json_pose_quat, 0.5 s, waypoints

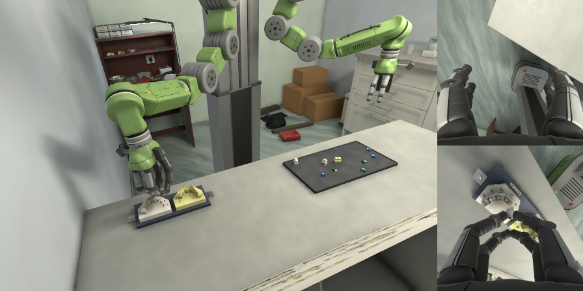R 312 -605 76, 11 9 -99, -56 83 1, 6, tips 18 -11 146, 18 12 146, -18 6 144, -18 -5 144. L 399 380 122, 0 0 -100, 23 -97 0, 126, tips 18 74 147, 18 -74 147, -18 -74 147, -18 74 147. Base. Camera 843 -742 504, -73 47 -50, 57 81 -7
{"right": {"position": [0.312, -0.605, 0.076], "rotation": [0.067, -0.291, 0.954, 0.024], "gripper": 0.006, "thumb": [0.018, -0.011, 0.146], "index": [0.018, 0.012, 0.146], "middle": [-0.018, 0.006, 0.144], "ring": [-0.018, -0.005, 0.144]}, "left": {"position": [0.399, 0.380, 0.122], "rotation": [0.001, -0.993, -0.115, 0.000], "gripper": 0.126, "thumb": [0.018, 0.074, 0.147], "index": [0.018, -0.074, 0.147], "middle": [-0.018, -0.074, 0.147], "ring": [-0.018, 0.074, 0.147]}, "base": [0.000, 0.000, 0.000]}

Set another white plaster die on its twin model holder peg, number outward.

{"right": {"position": [0.312, -0.602, 0.075], "gripper": 0.000, "thumb": [0.018, 0.000, 0.141], "index": [0.018, -0.005, 0.139], "middle": [-0.018, -0.003, 0.139], "ring": [-0.018, 0.004, 0.140]}}
